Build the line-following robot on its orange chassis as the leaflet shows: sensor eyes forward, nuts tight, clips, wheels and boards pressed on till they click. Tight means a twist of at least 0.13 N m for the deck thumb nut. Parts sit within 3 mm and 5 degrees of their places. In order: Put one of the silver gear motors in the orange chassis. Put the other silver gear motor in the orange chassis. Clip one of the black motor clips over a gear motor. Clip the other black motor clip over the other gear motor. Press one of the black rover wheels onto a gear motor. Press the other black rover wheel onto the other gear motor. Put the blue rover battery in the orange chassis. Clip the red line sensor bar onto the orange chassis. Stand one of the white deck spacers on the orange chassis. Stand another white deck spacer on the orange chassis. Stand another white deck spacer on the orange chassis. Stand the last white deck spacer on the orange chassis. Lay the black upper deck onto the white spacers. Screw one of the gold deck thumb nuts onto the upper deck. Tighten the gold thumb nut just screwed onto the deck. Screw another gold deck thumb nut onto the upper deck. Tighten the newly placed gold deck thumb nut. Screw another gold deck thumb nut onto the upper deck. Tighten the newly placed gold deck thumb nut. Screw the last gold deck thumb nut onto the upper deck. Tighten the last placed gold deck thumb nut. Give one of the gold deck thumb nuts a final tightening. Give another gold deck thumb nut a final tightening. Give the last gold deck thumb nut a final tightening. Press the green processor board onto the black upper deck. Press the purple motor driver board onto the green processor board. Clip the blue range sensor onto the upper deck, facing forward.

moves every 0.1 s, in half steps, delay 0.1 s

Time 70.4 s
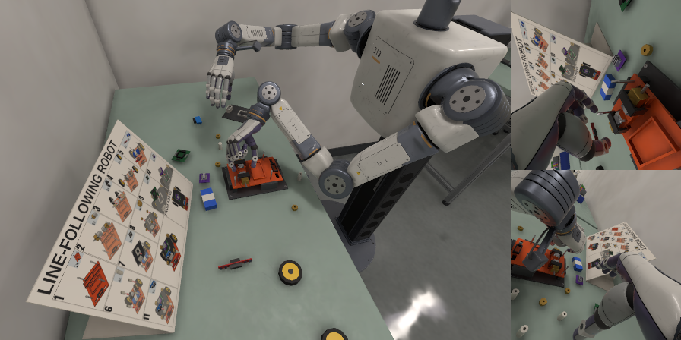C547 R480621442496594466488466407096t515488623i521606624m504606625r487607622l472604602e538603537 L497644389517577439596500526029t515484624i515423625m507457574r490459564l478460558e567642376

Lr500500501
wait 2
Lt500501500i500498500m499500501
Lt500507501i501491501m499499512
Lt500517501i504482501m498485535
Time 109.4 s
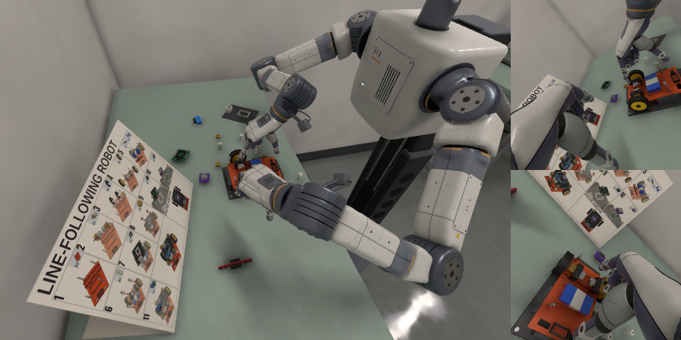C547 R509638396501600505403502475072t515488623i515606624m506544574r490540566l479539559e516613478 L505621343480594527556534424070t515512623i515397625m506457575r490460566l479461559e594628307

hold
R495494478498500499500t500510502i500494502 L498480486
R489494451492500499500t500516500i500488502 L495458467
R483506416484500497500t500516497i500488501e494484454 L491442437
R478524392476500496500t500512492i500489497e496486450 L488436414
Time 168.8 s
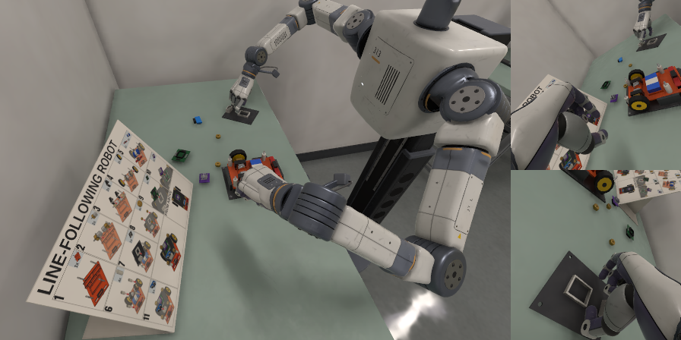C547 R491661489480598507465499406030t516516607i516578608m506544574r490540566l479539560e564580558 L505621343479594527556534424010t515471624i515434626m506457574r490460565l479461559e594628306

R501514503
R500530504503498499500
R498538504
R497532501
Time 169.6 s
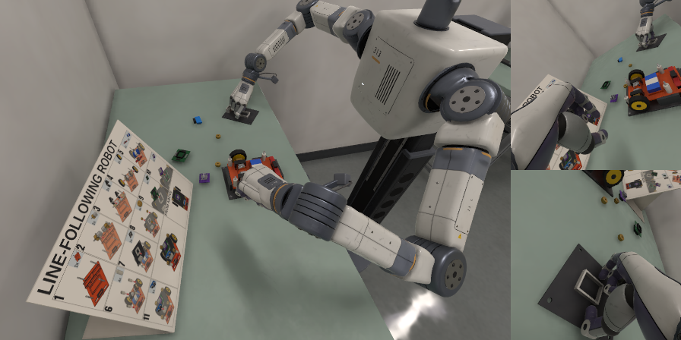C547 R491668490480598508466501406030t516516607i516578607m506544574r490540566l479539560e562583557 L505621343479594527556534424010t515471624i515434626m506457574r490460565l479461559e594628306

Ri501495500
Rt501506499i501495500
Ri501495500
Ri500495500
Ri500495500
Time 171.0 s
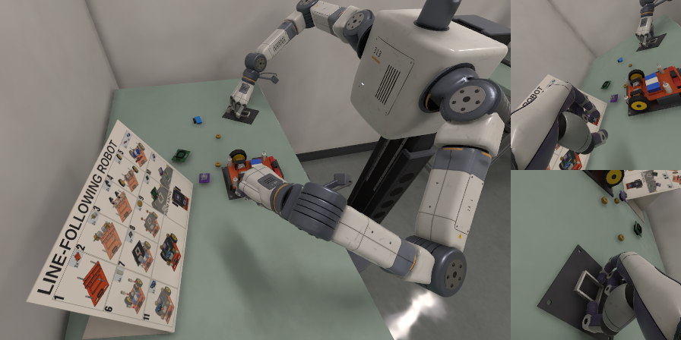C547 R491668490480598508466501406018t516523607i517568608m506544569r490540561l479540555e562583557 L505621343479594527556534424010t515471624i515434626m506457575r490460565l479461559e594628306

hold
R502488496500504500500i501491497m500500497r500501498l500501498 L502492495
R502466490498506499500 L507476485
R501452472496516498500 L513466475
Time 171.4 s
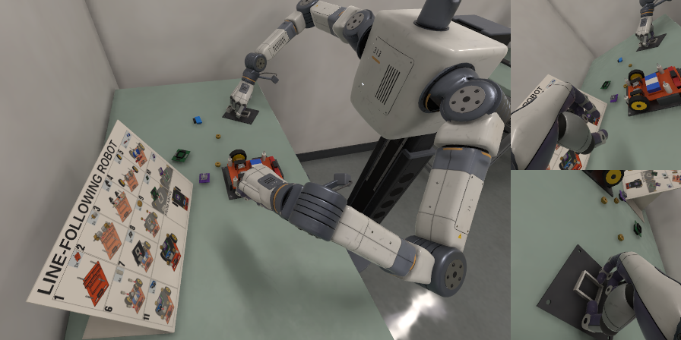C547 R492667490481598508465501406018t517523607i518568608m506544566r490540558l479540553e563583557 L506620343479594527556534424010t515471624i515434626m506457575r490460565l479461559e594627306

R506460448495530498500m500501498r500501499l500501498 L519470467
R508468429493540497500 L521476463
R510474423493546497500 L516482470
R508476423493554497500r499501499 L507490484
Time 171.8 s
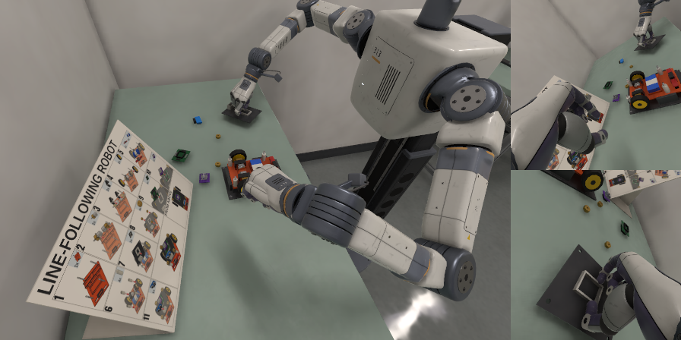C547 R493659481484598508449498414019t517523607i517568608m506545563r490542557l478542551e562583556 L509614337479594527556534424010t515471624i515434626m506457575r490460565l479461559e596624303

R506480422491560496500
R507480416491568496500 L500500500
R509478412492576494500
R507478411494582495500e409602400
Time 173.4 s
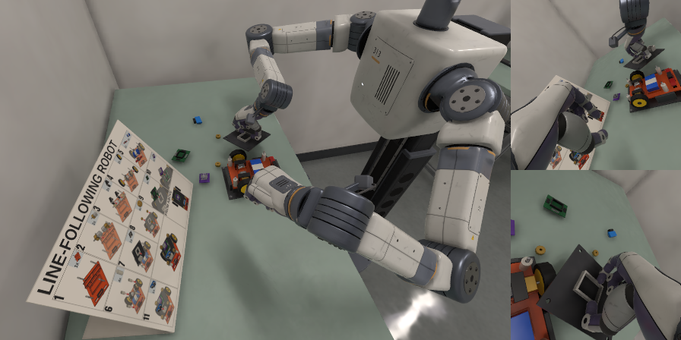C547 R500646424510599505422505563019t517523607i517568608m506545563r490542556l478542551e508589487 L510613335479594527556534424010t515471624i515434626m506457575r490460565l479461559e596623302

R514478390510576491500e510440340
R513486392510566491500e525460351
R511506415507548494500e529488386
R506526452503524497500e521514439
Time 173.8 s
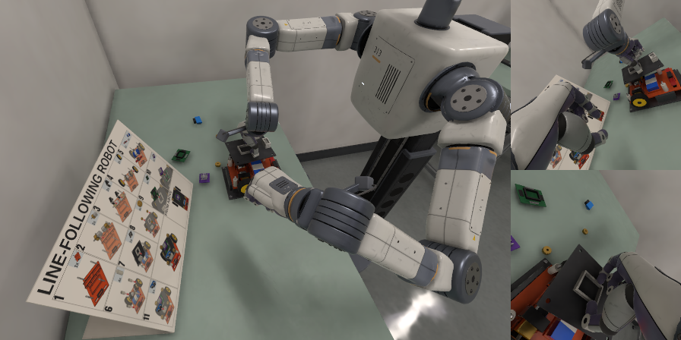C547 R503642402518598506465501594019t517523607i517568608m506545563r490542556l478542551e510576455 L510613335479594527556534424010t515471624i515434626m506457575r490460565l479461559e597623302

R501534483501508498500e510528478
Re502522496
hold
R500498500t499507497r500501499
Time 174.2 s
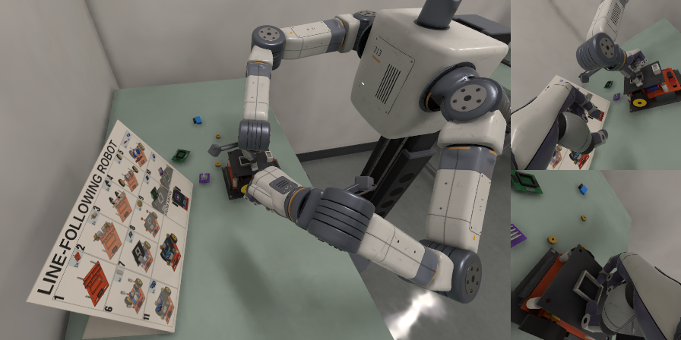C547 R504646396521598505476500597019t517523607i517568608m506545563r490542556l478542551e513579446 L510613335479594527556534424010t515471624i515434626m506457575r490460565l479461559e597623302

hold
hold
R498502499496496500500
R496502498494494499500
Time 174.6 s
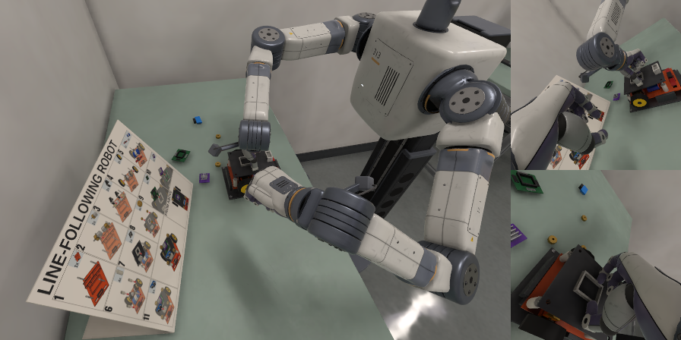C547 R504646396520598505476500597019t517523607i517568608m506545563r490543556l478542550e512579447 L510613335479594527556534424010t515471624i515434626m506457575r490460565l479461559e596624302

R496502498
R498504499
hold
R500504500
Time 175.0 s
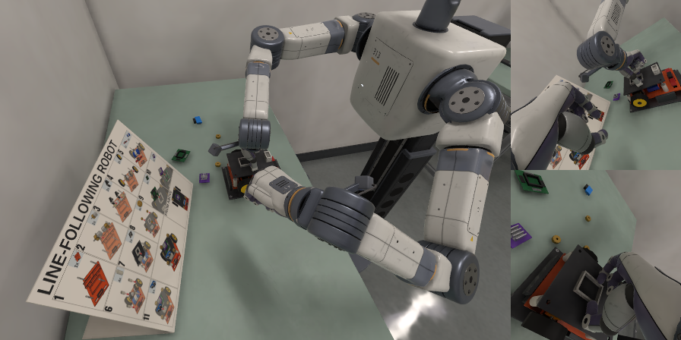C547 R503647396521598503473503596019t517523607i517568608m506545563r490543556l478542550e512580448 L510613335479594527556534424010t515471624i515434626m506457574r490460565l479461559e596624302

R500506500
R500506500
R500506500
R500504500e500512504
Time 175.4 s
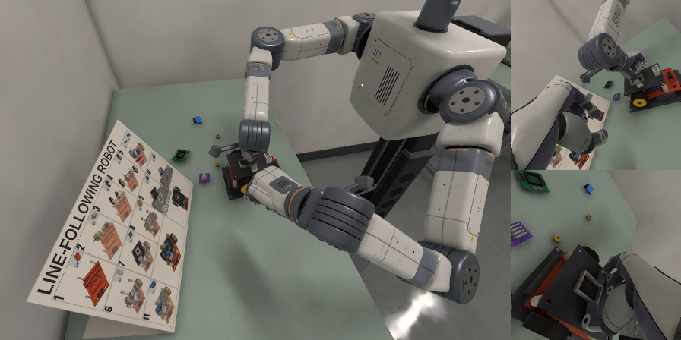C547 R503648396521598503473503596019t517523607i517568608m506545563r490543556l478542550e512580447 L510613335479594527556534424010t515471624i515434626m506457574r490460565l479461559e596624302

R500504500
hold
hold
hold
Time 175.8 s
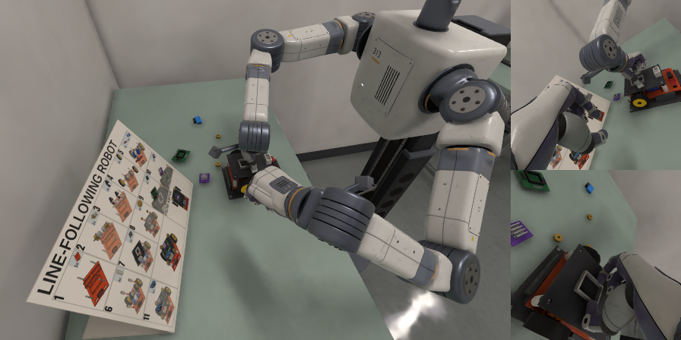C547 R503649396521598503473503596019t517523607i517568608m506545563r490543556l478542550e512582448 L510613335479594527556534424010t515471624i515434626m506457575r490460565l479461559e596623302

R500508500
R500516500501500498500
R500514500
hold
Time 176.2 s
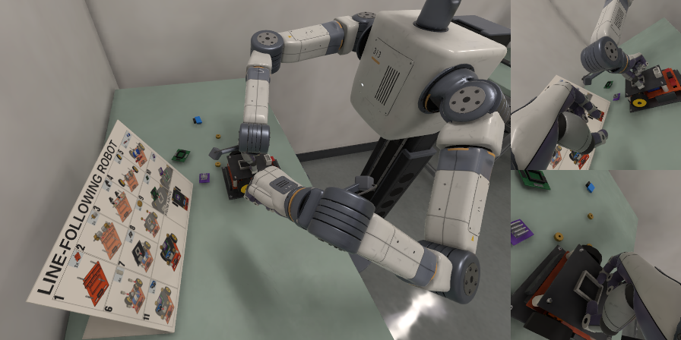C547 R503651396521598503473503596019t517523607i517568608m506545563r490543556l478542550e512583447 L510613335479594527556534424010t515471624i515434626m506457575r490460565l479461559e596623302

hold
hold
Lt500504501i500494501m500500504
Lt500516502i501481502m499495521
Lt500531501i504469500m498473543
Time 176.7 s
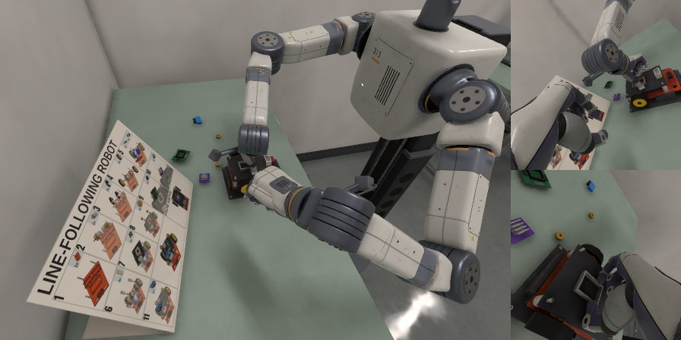C547 R503651396521598503473502596019t517523607i517568608m506545563r490543556l478542550e513583447 L510613335479594527556534424014t515473625i515430627m506457577r490460565l479461559e596623302

Lt500535498i507468497m497447544
Lt500526496i506478495m500448527
Lt500513497i505490497m502462507
Lm503483500
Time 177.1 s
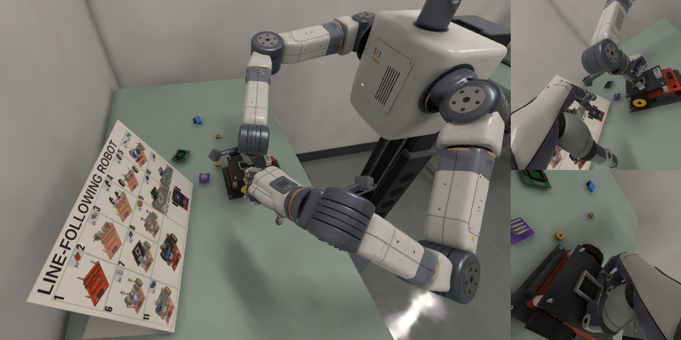C547 R503651396521598503473502596019t517523607i517568608m506545563r490543556l478542550e513583447 L510613335479594527556534424093t515509624i521397625m504405626r490460565l479461559e596623302

Li502497499
hold
Lm500499500
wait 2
Rt500505498i501494498 Lt500488501i500507500m500507500
Rt500501499i500498499 Lt500483501i500512500m500512500
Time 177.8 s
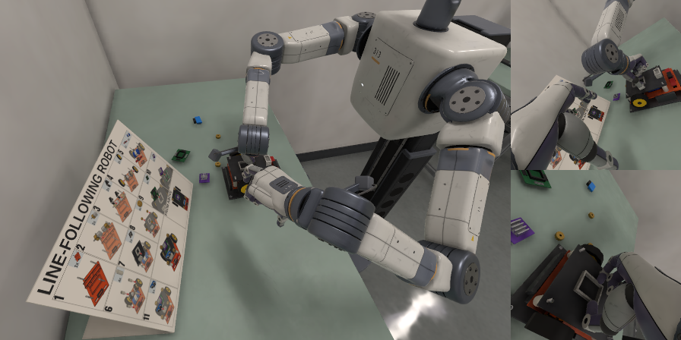C547 R503651396521598503473502596019t517523607i517568608m506545563r490543556l478542550e513583447 L510613335479594527556534424096t515512623i524396625m506394625r490460565l479461559e596623302

Rt500499500i500501500 Lt500485501i500512500m500512500
Rt500496500i500503500 Lt500487500i500512500m500512500
Rt499494501i499506500m500500501r500500501 Lt500486500i500513500m500512500
Rt497493500i499508499m500499505r500499502l500499501 Lt500486500i500513500m500512500
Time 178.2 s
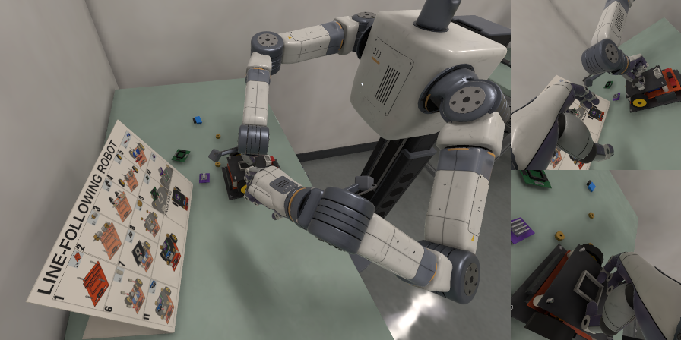C547 R503651396521598503473502596022t517521607i517570608m506545563r490543556l478542550e513583447 L510613335479594527556534424066t515492624i524412625m506410625r490460565l479461559e596623302

Rt500498499i499507499m500498507r500498506l501498505 Lt500489500i500512500m500512500
Rm500498508r500499504l500498504 Lt500498500i500505500m500512500
Ri500499500m500500506r500499506l501499506 Lt500499500i500505500m500505500
Rm500501504r500499505 Lt500498500i500503500m500505500
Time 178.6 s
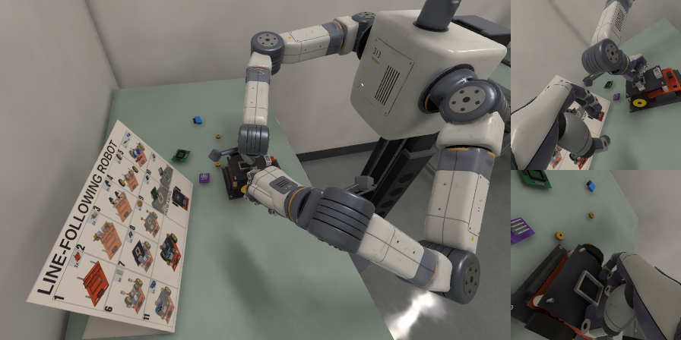C547 R503651396521598503473502596028t516517606i516578607m506543571r490541561l478540555e513583447 L510613335479594527556534424041t515481624i524425625m506425625r490460565l479461559e596623302

Rl501500504 Lm500501500
Rl500500502 Lm500502500
Rm500500501r500500501 Lt500495499i500503499m500503499
Lt500499500i500501500m500501500
Lt500501500i500499500
hold
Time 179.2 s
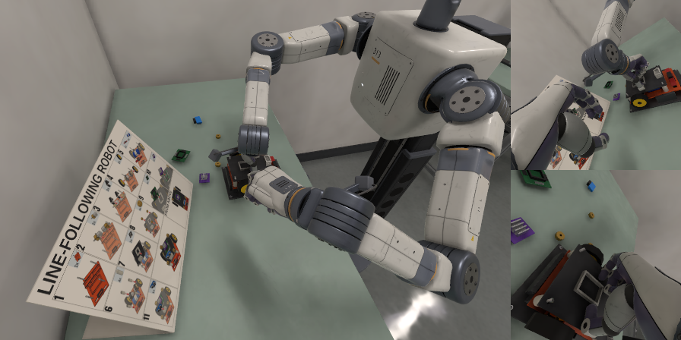C547 R503651396521598503473502596027t517518606i516576607m506544574r490540566l478539559e513583447 L510613335479594527556534424034t515477624i524429625m506428625r490460565l479461559e596623302

R499494502498498499500 Lt500501500i500499500
R496478509496486500500e492464518
R492462518488468501500e484434537
R488460527482448505500e482412560
R486470536477434507500e482426580
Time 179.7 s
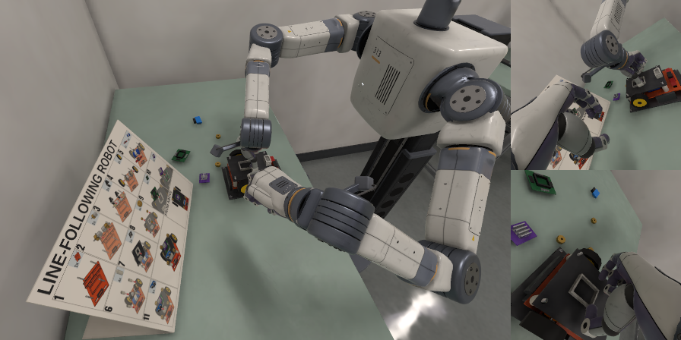C547 R502647397521598502463506593027t517518606i516576607m506544574r490540566l478539559e511577451 L510613335479594527556534424035t515478624i524428625m506428625r490460566l479461559e597623302

R484478537477428507500e485448592
R485482533476424509500e489464603
R486482531477424512500e494484607
R489484530479426513500e501490612
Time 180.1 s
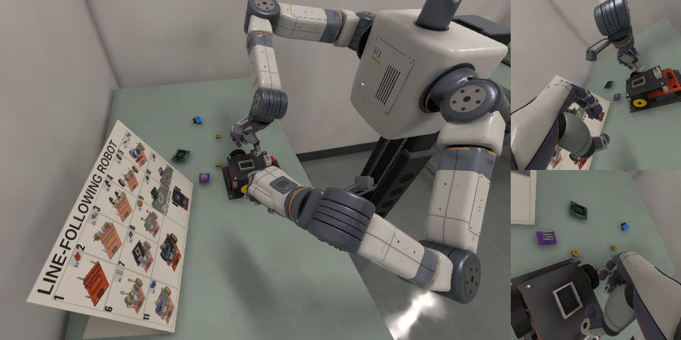C547 R499642404516599495422516561027t517518606i516576607m506544574r490540566l478539559e508564469 L510613335479594527556534424035t515478624i524428625m506428625r490460565l479461559e597623302

R490484528480426515500
R488486527480426515500
R488486527481424518500
R488486527483426519500e531500617 L499500506
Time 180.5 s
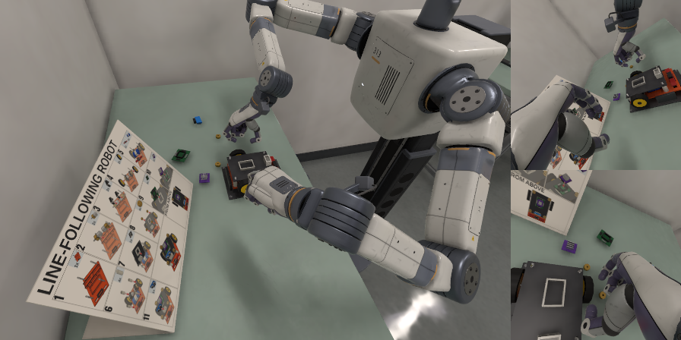C547 R496639409510599487401512510027t517518606i516576607m506544574r490540566l478539559e509563492 L510613335479594527556534424035t515478624i524428625m506428625r490460565l479461559e597623302

R490488528482426520500e539502609 L495498526499498497500
R487488529484426521500 L488500552499496497500
R486486531486426522500 L480516585496494494500
R486486531486428522500e544492572 L475532609495490491500
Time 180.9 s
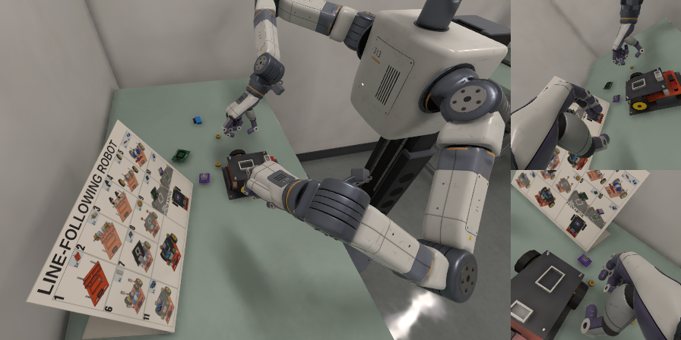C547 R494636415505598480410495456027t517518606i516576607m506544574r490540566l478539559e516564515 L509613340480594527557533425035t515478624i524428625m506428625r490460565l479461559e595624303

R485488528488432523500e536464547 L475540616493488490500
R486488527488436523500e526428511 L475538609492486492500
R487490520492452518500 L482530584494488493500
R487490514494470513500 L489520554495492496500
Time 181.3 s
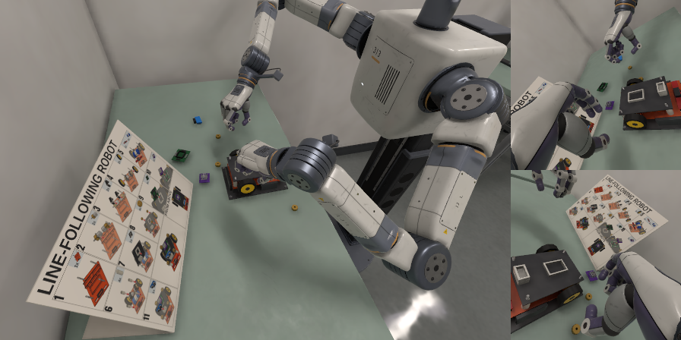C547 R492633421500596473444478420027t517518606i516576607m506544574r490540566l478539559e524556525 L504620363485597521565526428035t515478624i524428625m506428625r490460566l479461559e587628310

R490492509496482509500 L493514534497496497500
R494492508497484507500e504476491 L493512530499496497500
R497494512497484507500e505496504 L493510530499496497500
R498498514499480506500e504506511 L492510532497496497500
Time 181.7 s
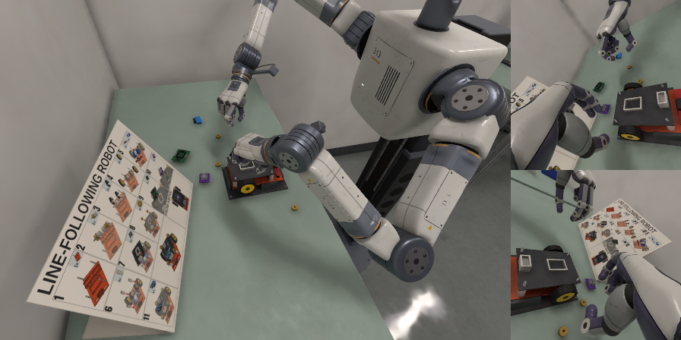C547 R489631422497595469460471413027t517518606i516576607m506544574r490540566l478539559e525546521 L502624372487598518569522431035t515478624i524428625m506428625r490460566l479461559e582630314

R496498514499480506500 L492510532497496497500
R496498509499482506500 L493512530496494498500
R489488519499482508500 L489516543495492496500
R474472550498478510500e524502535 L481530581492488492500
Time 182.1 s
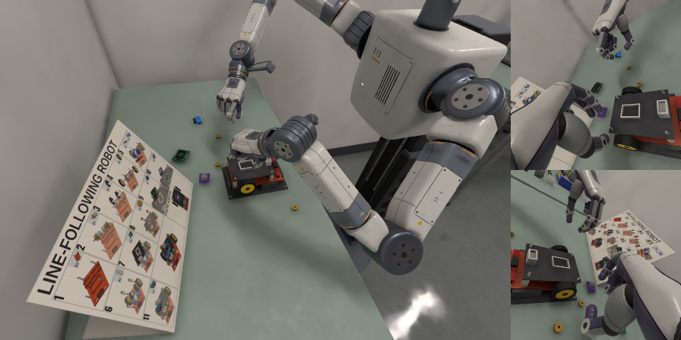C547 R489630425497595468474468409027t517518606i516576607m506544574r490540566l478539559e526547523 L500626378488598515572519433035t515478624i524428625m506428625r490460566l479461559e579630318

R462458575496480509500e534510550 L473542615490484489500
R459458587498488505500e538510552 L471546634487482490500
R466466570e529506537 L471546634489482491500e439502593
R482482536e516504518 L473546628491484491500e442490586
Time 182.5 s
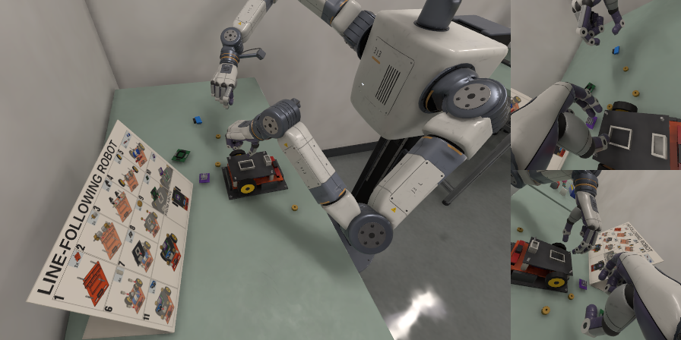C547 R482623438495594466488465407027t517518606i516576607m506544574r490540566l478539559e532548531 L496634399494600508579509440035t515478624i524428625m506428625r490460566l479461559e568632332

R495494506e505502504 L475554616492486494500e454492584
L478566593493490497500
L486576566495492498500
L493572534
